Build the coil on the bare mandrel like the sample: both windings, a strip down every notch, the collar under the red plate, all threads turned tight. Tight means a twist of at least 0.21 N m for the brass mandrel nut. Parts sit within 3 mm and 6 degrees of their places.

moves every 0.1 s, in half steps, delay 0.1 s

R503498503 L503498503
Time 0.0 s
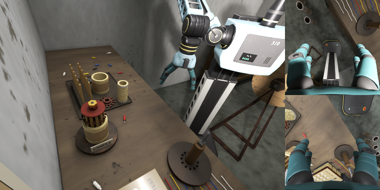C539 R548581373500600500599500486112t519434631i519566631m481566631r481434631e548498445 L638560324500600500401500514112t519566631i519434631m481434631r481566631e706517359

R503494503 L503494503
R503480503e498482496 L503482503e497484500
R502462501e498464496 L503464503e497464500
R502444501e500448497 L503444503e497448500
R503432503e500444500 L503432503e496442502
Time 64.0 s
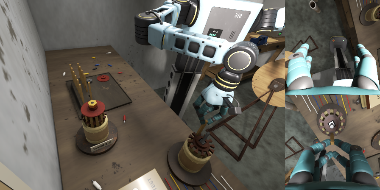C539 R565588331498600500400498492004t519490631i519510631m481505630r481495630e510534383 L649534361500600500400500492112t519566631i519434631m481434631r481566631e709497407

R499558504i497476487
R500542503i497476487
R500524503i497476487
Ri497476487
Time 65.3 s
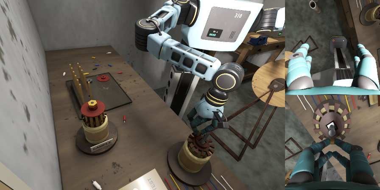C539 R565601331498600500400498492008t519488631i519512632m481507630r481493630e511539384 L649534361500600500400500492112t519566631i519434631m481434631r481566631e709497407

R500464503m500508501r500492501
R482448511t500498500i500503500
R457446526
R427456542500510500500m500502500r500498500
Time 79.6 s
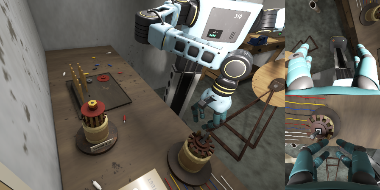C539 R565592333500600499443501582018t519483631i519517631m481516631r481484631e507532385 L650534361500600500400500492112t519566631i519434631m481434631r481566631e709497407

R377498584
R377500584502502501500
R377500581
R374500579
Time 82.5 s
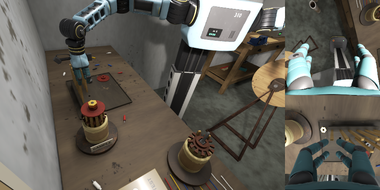C539 R442599387500600500445500584018t519483631i519517631m481517631r481483631e478522451 L649534361500600500400500492112t519566631i519434631m481434631r481566631e709497407

R504498501
R506496502
hold
hold
hold
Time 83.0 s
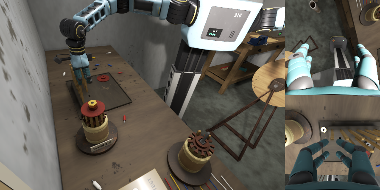C539 R443599387500600500445500584018t519483631i519517631m481517631r481483631e478522452 L649534361500600500400500492112t519566631i519434631m481434631r481566631e709497407

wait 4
R503510500499502502500
R503522500
R503530500
R502528501
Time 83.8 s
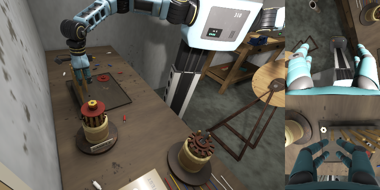C539 R443600386500600500446500584018t519483631i519517631m481517631r481483631e478522451 L649534361500600500400500492112t519566631i519434631m481434631r481566631e709497407

R500520503
hold
hold
hold
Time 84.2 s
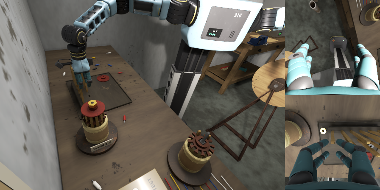C539 R443604386500600500446500584018t519483631i519517631m481517631r481483631e478523450 L649534361500600500400500492112t519566631i519434631m481434631r481566631e709497407

hold
Rt500504500i500495500m500495500r500505500
hold
Rt500504500m500495500r500505500
Rt500504500i500495500m500495500r500505500
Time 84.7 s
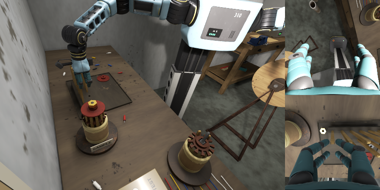C539 R443604386500600500446500584012t519486631i519514631m481514631r481486631e478523450 L649534361500600500400500492112t519566631i519434631m481434631r481566631e709497407

Rt500504500i500495500m500495500r500505500
Rt500500501i500499500m500495500r500505500
Rt500499500i500501500m500495500r500505500
Rt500503499i500495499m500497499r500503499
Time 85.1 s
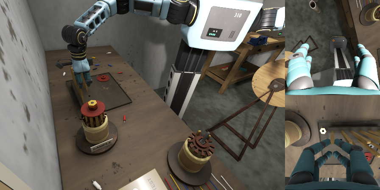C539 R443604386500600500446500584007t519488631i519512632m481508631r481492631e478523450 L649534361500600500400500492112t519566631i519434631m481434631r481566631e709497407

Rt500509496i500486494m500490494r500511494
Rt500514493i500478489m500482489r500518489
R503486503t500515493i500477488m500480489r500520488
R503466503m500481489
R503442503
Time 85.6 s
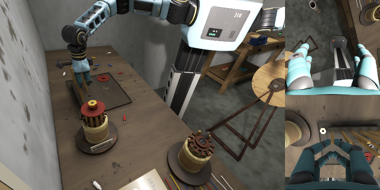C539 R443604386500600500446500584004t519490630i519510631m481506630r481495630e478523450 L649534361500600500400500492112t519566631i519434631m481434631r481566631e709497407

R502422501
R519416493e503498515
R548420475
R581430459500508500500
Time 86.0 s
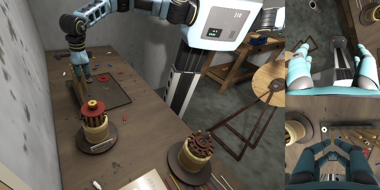C539 R443593386499600500446500584004t519490630i519510631m481506630r481495630e478521453 L649534361500600500400500492112t519566631i519434631m481434631r481566631e709497407

R602438446500520500500
R615446440501530498500
R620452437500534497500
R623456437500532497500
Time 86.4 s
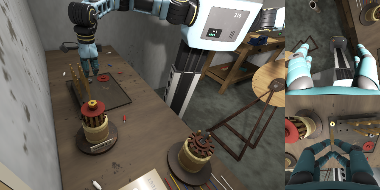C539 R458583378499600500453500588004t519490630i519510631m481506630r481495630e478521452 L649534361500600500400500492112t519566631i519434631m481434631r481566631e709497407

R624458436498530499500
R624458436498528499500
R624458436500526500500
R624458436501526498500
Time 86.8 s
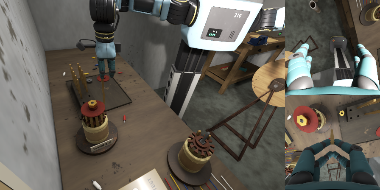C539 R477576367499600499469500595004t519490630i519510631m481506630r481495630e477522444 L649534361500600500400500492112t519566631i519434631m481434631r481566631e709497407

R623458437501526498500
R623458437498526499500
R621458436498526499500
R621458436498526499500e527504392 Le500500500
